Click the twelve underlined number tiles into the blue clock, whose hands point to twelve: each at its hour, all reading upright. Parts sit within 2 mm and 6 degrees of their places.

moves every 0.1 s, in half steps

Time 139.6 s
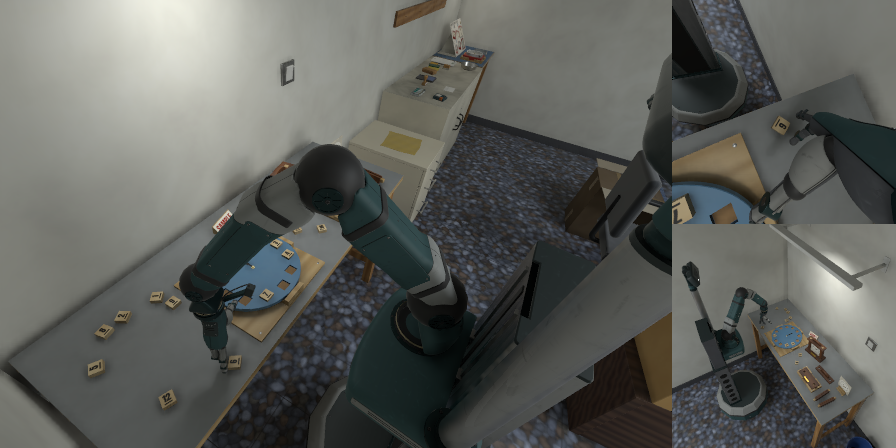C543 R444694350508580560489560421096t515488623i527643598m504604625e498568341

R487500459500564500500
R486500452500570500500
R482500447500570500500
R478500443500570500500
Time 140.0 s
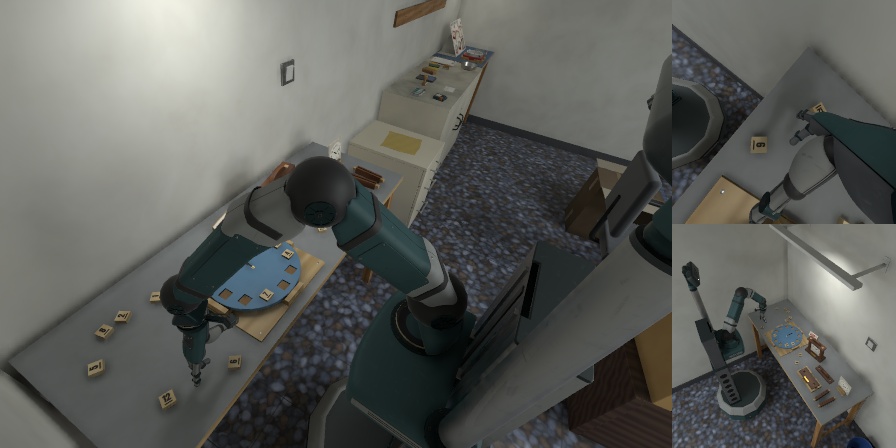C543 R441694339537580547451560437096t515488623i527643598m504604625e495571337

R478500440500570500500
R473500437500570500500
R470500436500568500500
R470500439500562503500
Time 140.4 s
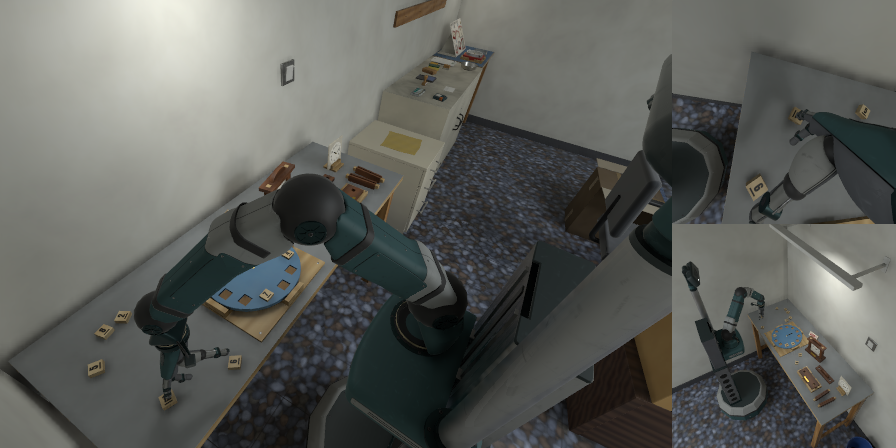C543 R435694324556580523426561470096t515488623i527643598m504604625e492575332

R474500447500554503500
R480500464500536500500
R487500482500518500500
R495500494500508500500
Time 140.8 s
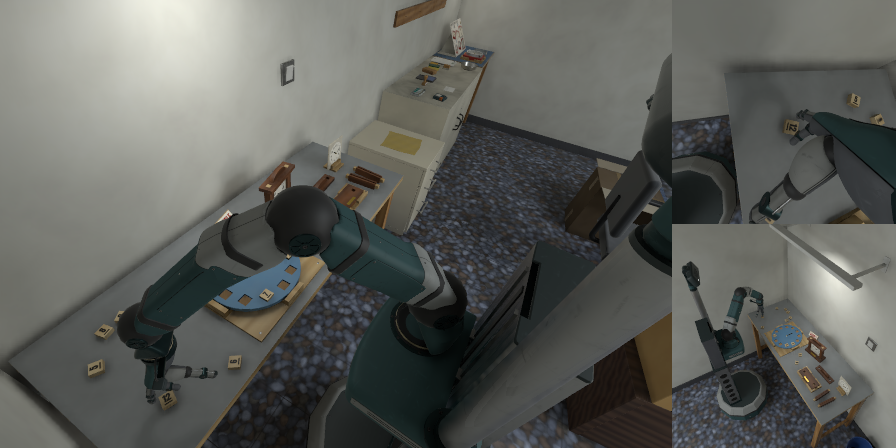C543 R432694317560580509421560488096t515488623i527643598m504604625e490578329

hold
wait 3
R503502500
R503506500
R502518499
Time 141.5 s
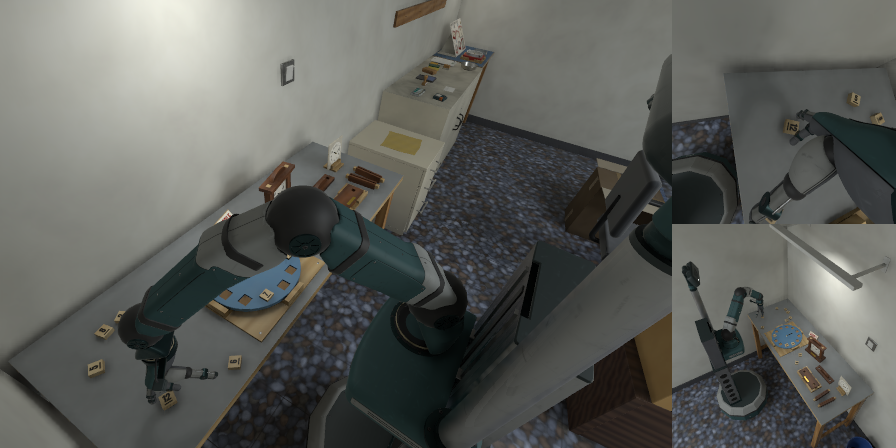C543 R432695317560580509421560488096t515488623i527643598m504604625e490578329

R502528499
R500528500
R500520503498498501500
R498510507500488503500
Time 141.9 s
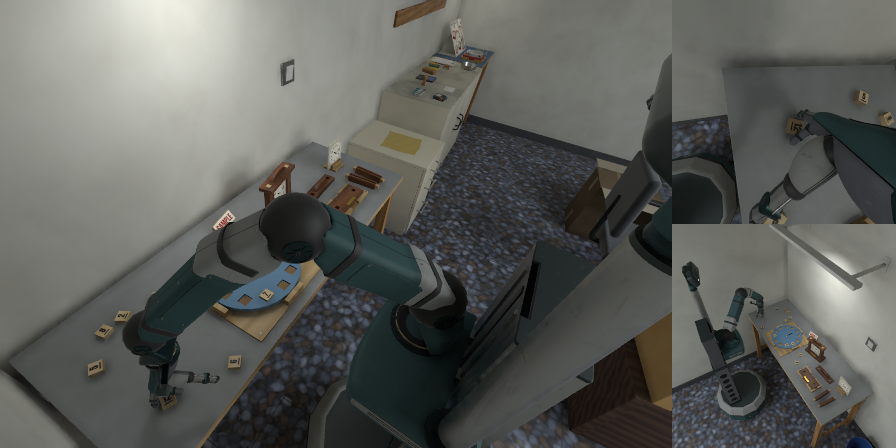C543 R432700317559580509421560488096t515488623i527643598m504604625e488581329

R497504513500474500500
R492500522500452500500
R487500532500434500500
R481500534500426500500
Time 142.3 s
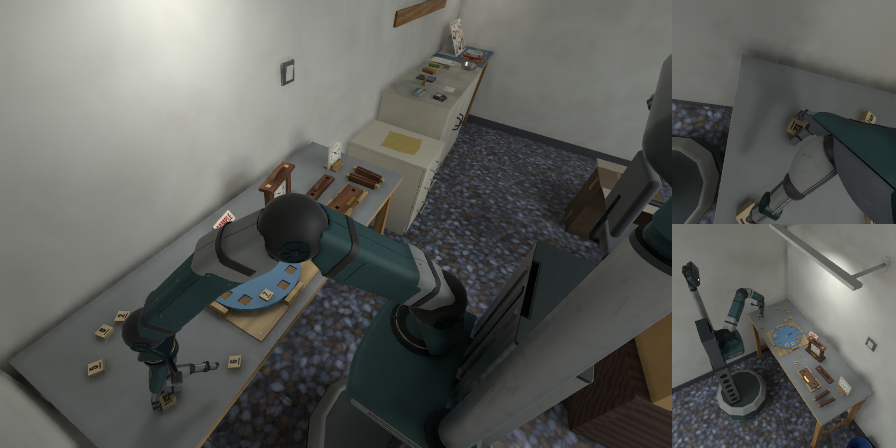C543 R430700322553580529429560462096t515488623i527643598m504604625e486582330

R476500531500422500500
R469498526500420500500
R467500523500418500500
R463500518500418500500
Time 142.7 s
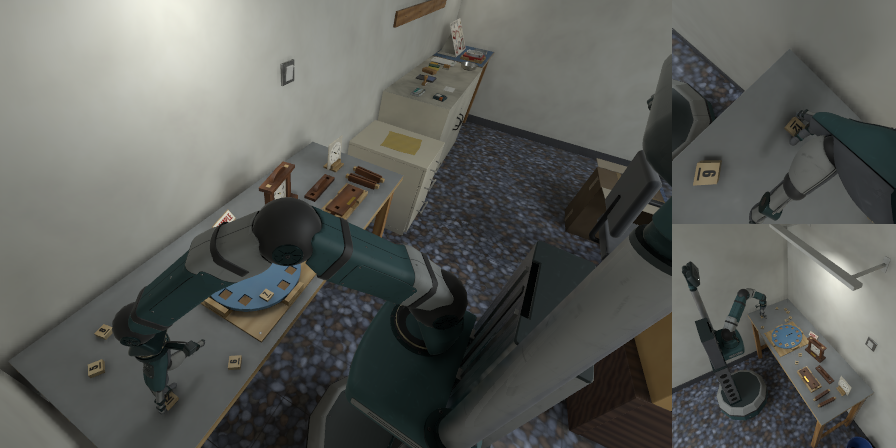C543 R423700329527580554464560429096t515488623i527643598m505603625e484585331

R461500512500420500500m499501500
R464500507500426500500
R469500500500436500500
R479500500500456500500
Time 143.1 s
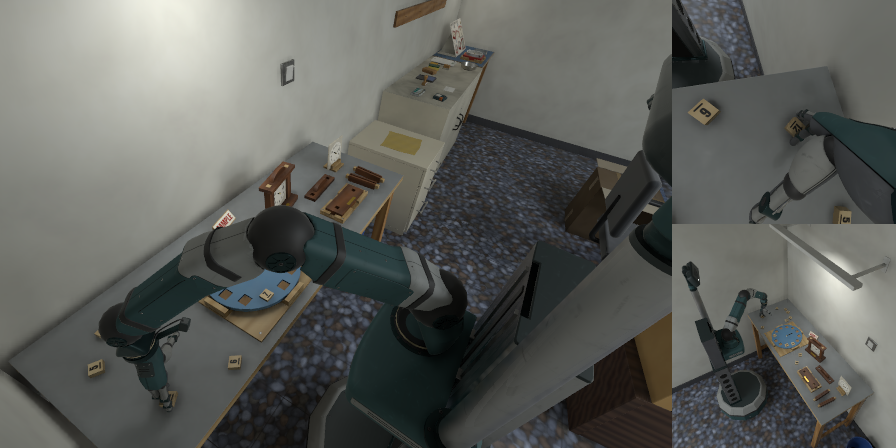C543 R414700331494580560507560420096t515488623i527643598m504603625e482589330

R489500499500478500500
R496500498500492500500m501502499
R500500500m501502499
hold
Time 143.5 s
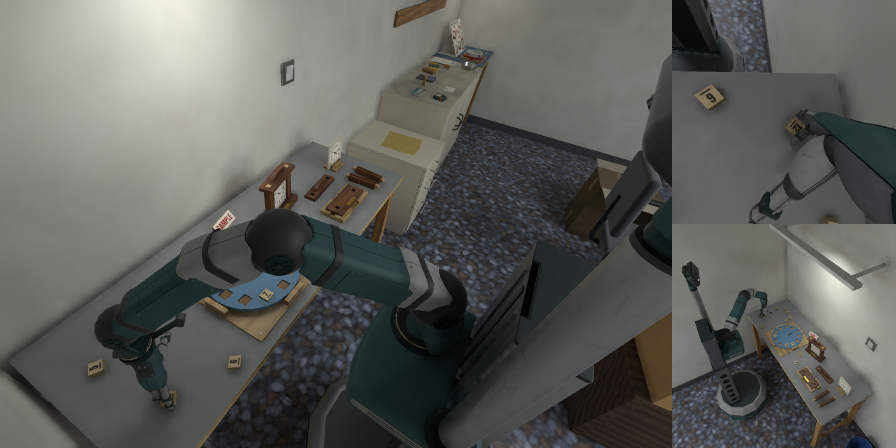C543 R412700331488580559516560422096t515488623i527643598m504604625e481590330

Rm501502500
hold
Rm500500501
Ri499499500m499499501
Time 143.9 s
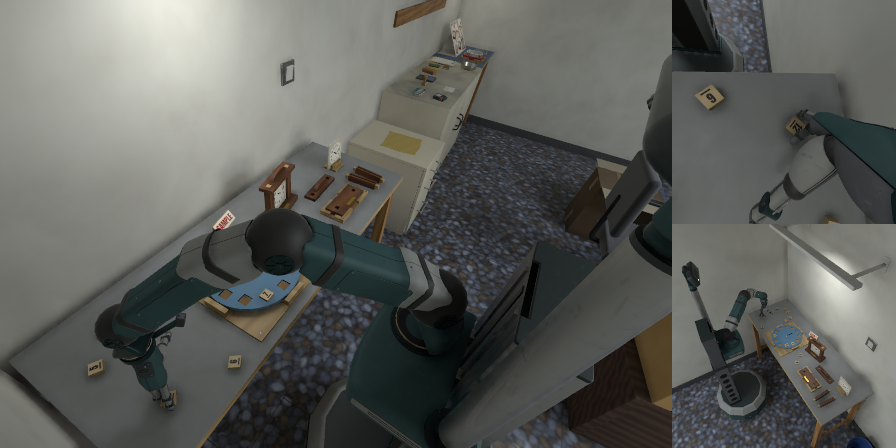C543 R412700331488580559516560422096t515488623i527643598m505604625e482590330

R500494500m499498501
R500484500m499498501
R500468500i500501500m500499500
R500458500m500501499
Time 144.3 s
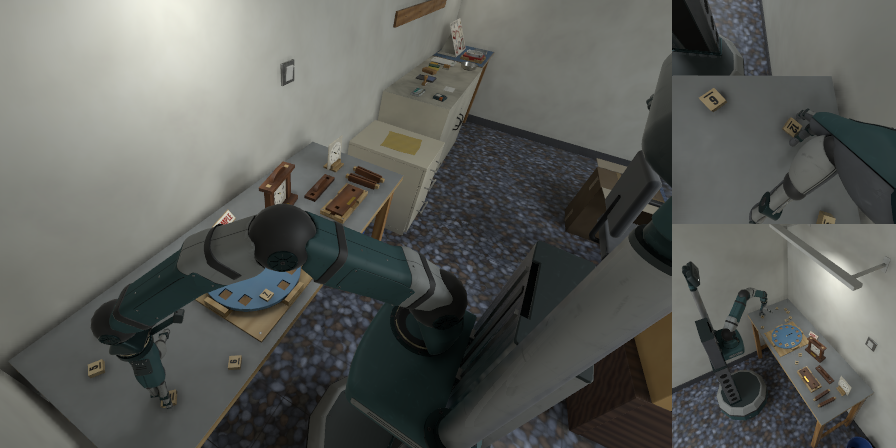C543 R412695331488580559516560422096t515488623i526643598m504603626e483588330

R500464500
R500478500
R500490500
hold
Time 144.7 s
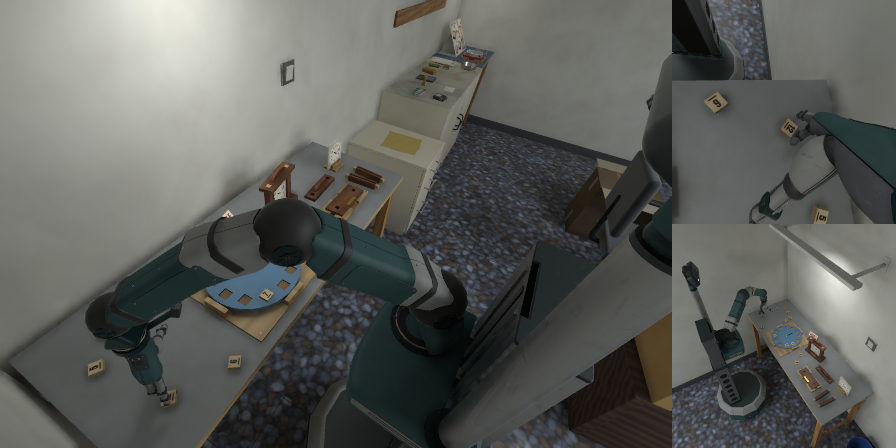C543 R412691331488580559516560422096t515488623i526643598m504604625e484585331

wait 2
Ri500498502m500499500
Ri497490510m500485499
Ri493480517m501455484
Ri491471520m502447465
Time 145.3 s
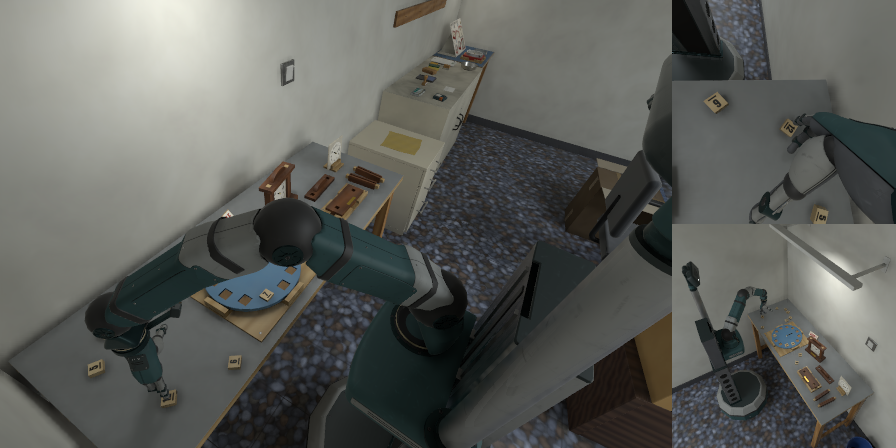C543 R412691331488580559516560422096t515488623i521628611m504571617e484585331

Ri493473516m502460454
Ri496482509m502483466
hold
Rm500499494
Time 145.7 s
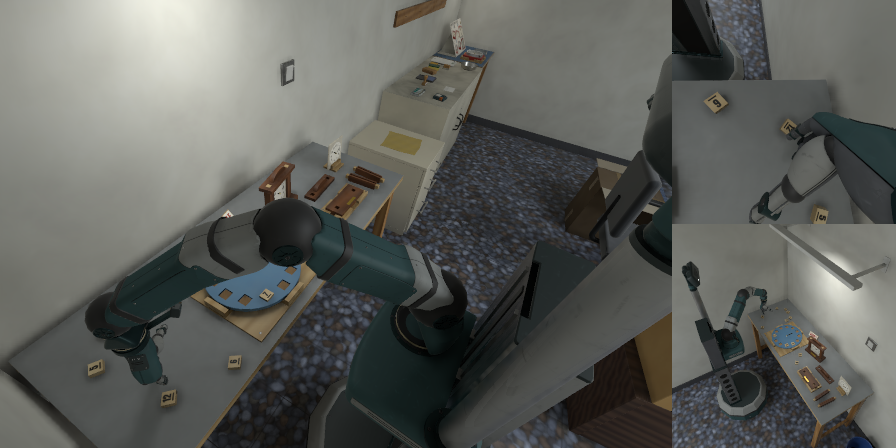C543 R412691331488580559516560422071t515488623i515606624m506543576e484585331

Rm500500498
R500500500500502503500t501517502i500489502
R502500499500506503500i500489502
R501500494498518507500t500515501i500486501
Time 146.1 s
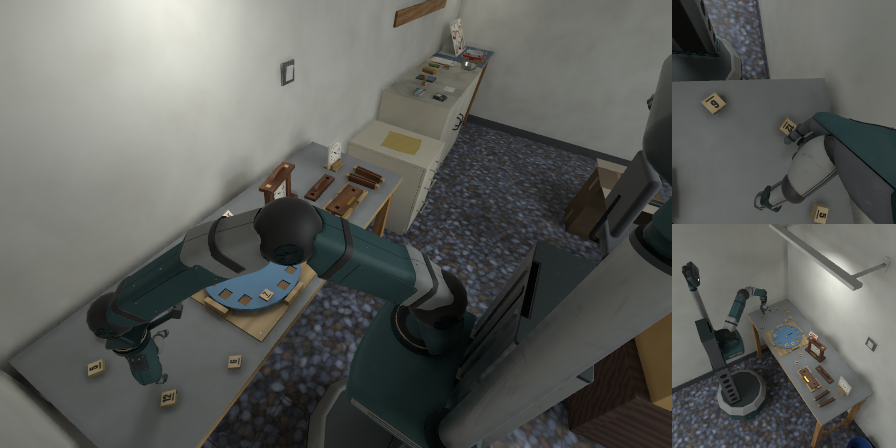C543 R412691330489580559511560421052t516503625i515595626m506544574e485584331

R501500489496534514500t500510500i500489500
R504498483494550521500t500509499i500490499
R505498481489560525500t500505500i500491500
R503498479485564526500t500504500i500496500
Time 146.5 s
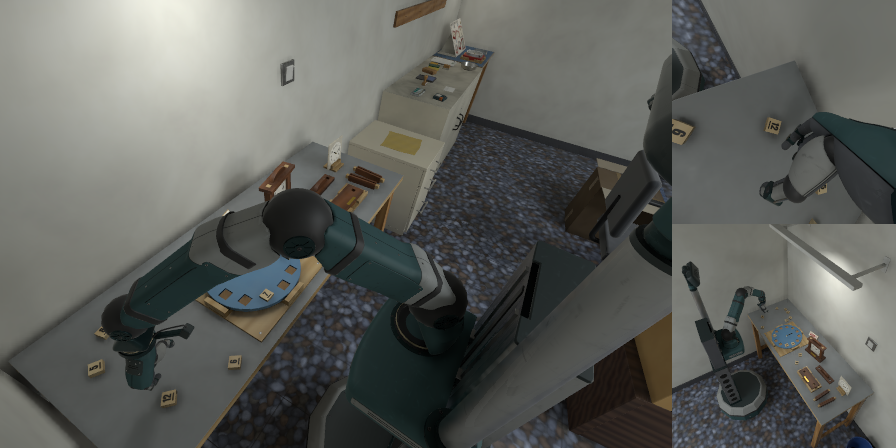C543 R413691327499583556470554421036t515512624i515582626m506544574e488580330

R503498479482564525500t500503500i500497500
R505498481478564526500t500511499i500490499m500500498
R506496482474564525500t500502500i500496500m500500499
R506496482471562524500t500498500i500502500m500500501
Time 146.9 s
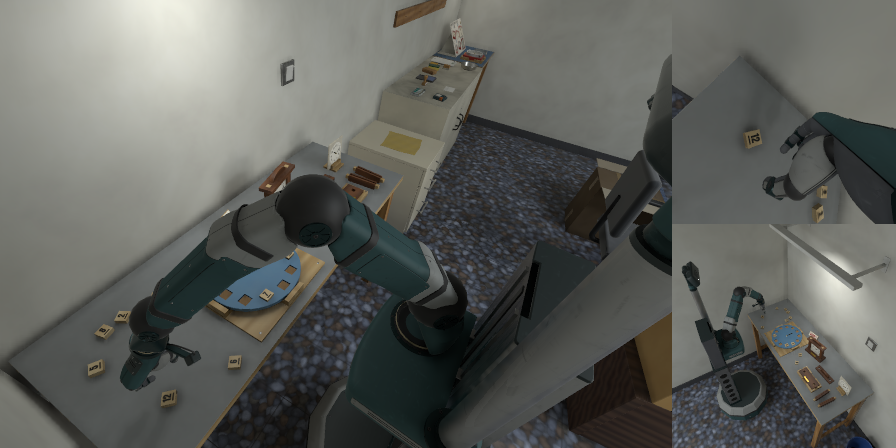C543 R414691322507592539427531440027t515518624i515576625m506544573e493574331

R507498484468562524500m500500501
R508504485465558521500
R508514485464554520500
R507534489470542517500
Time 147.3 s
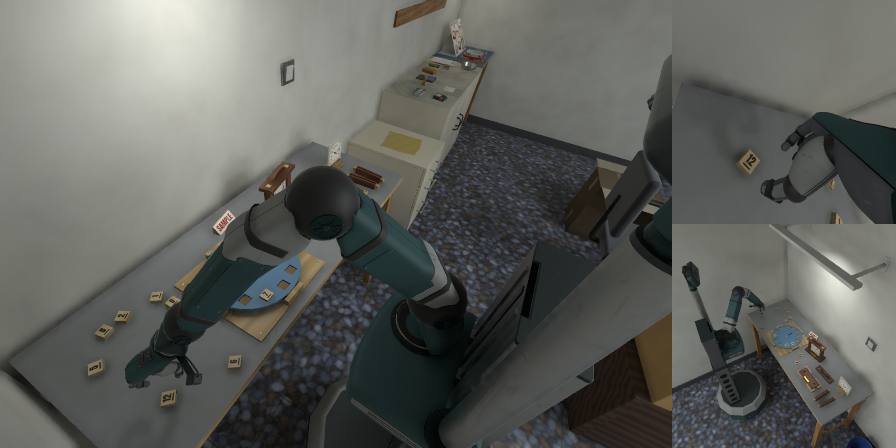C543 R415693318502599512404505472033t515514624i515580625m506544574e496571331

R505554493479526512500
R502558496490514506500
R500542497
R502520499
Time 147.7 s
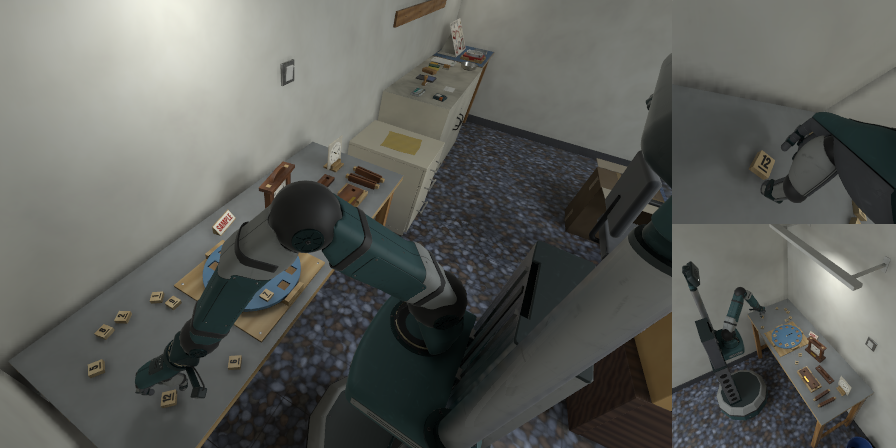C543 R415704317499600505402500480033t515514624i515580625m506544574e491576330

R501506502500500500500
R501502502
hold
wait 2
R499500498501496502500t500506500i500495500
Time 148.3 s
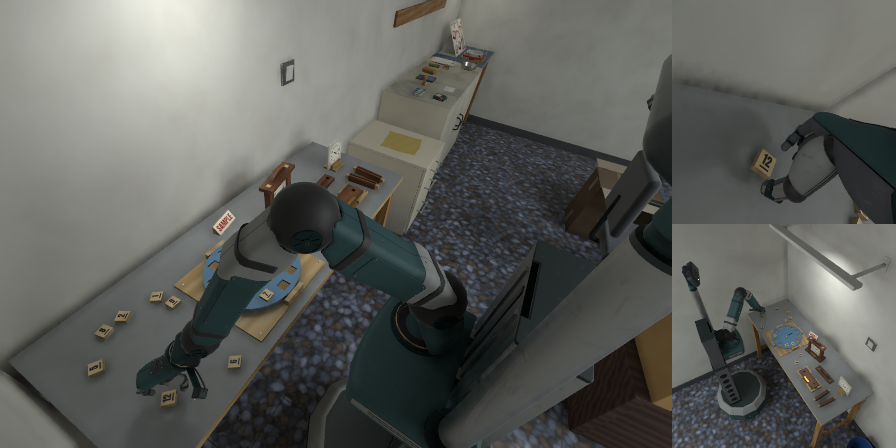C543 R416704317499600505402500480033t515514624i515580625m506544574e490577330

R499504498504492502500
R497514500506492501500t500506500i500495500
R497524500506492501500t500504500i500495500
R497524500504494502500t500504500i500495500
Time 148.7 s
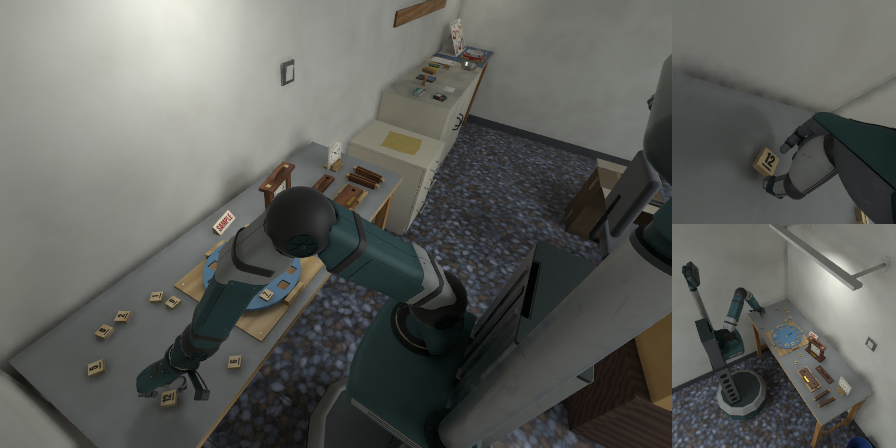C543 R415707317498600508403500475024t515520624i516574625m506544574e489579330

R500518500t500504500i500495500
Rt500504500i500495500
R500502500t500504500i500495500
Rt499504500i499495500
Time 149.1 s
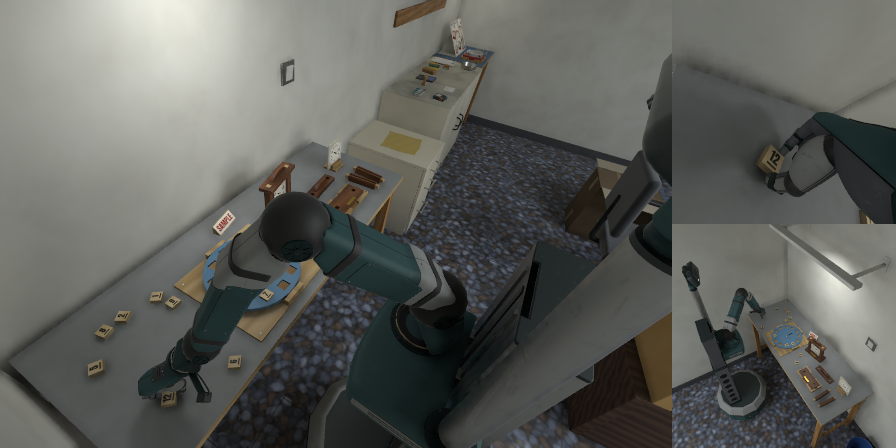C543 R415709317497600509403500474016t516525625i516568625m506544574e487581329

Rt500504500i500495500
Rt500502499i500498499
Rt501506498i501494498m500500498
Rt501509498i501491498m500500497
Ri501492498m500500497
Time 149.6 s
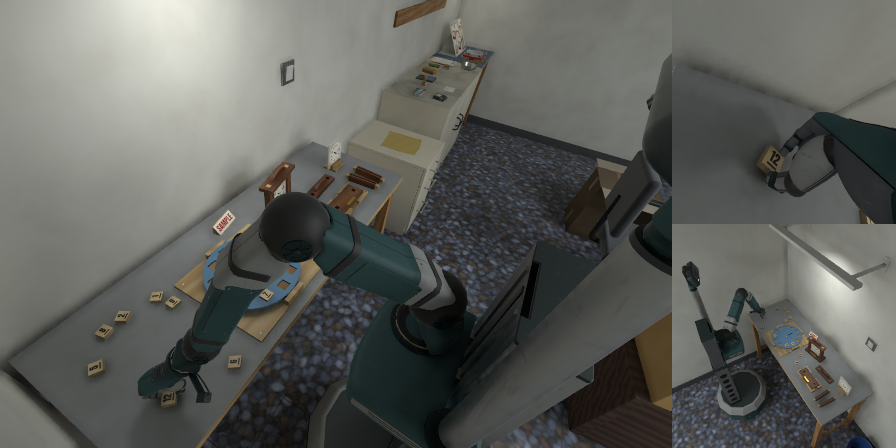C543 R415710317497600509403500474014t515526624i515566625m506544572e487581329

R500498500i501492498m500500497
R500488500t500509498m500500497
R500472500i501492498m500500497
R501448502m500500497
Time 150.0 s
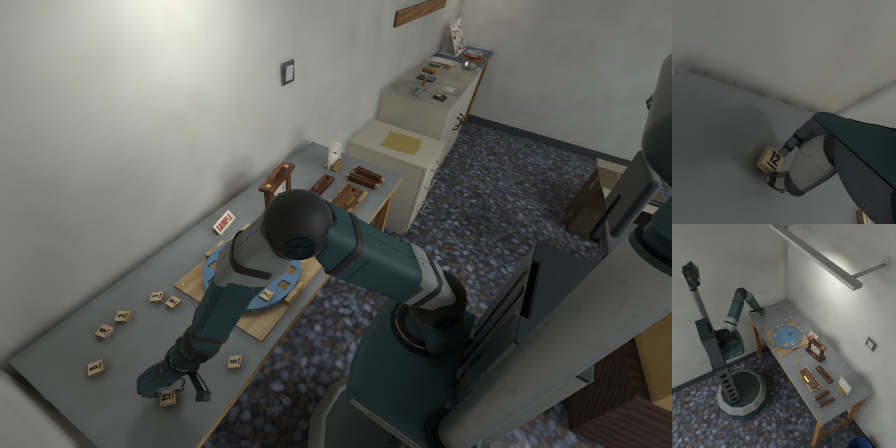C543 R415707317497600509403500474014t515526624i515566625m506544569e489579330

R501432507
R502444524500506500500t501509498m500500497
R503470547499510498500
R503488578499518498500m500500497
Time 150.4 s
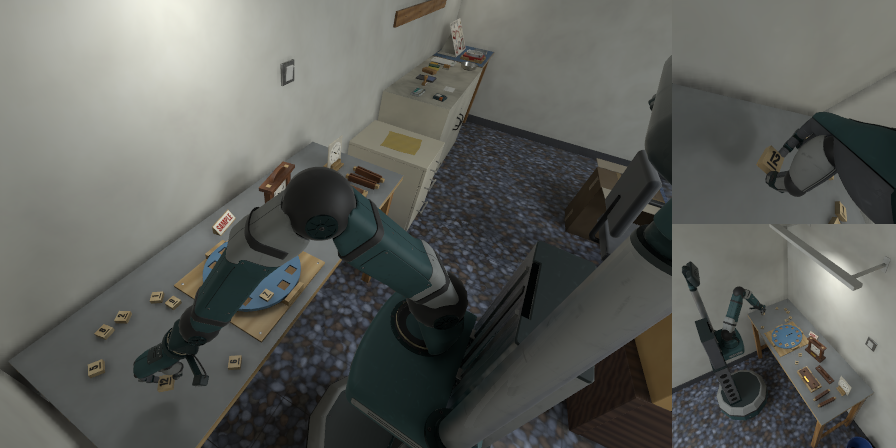C543 R415695322497600509403500478014t515526624i515566625m507544565e495571333

R505496605499524498500
R505500618500526500500
R505500624500526500500m500501499
R504500627500526500500
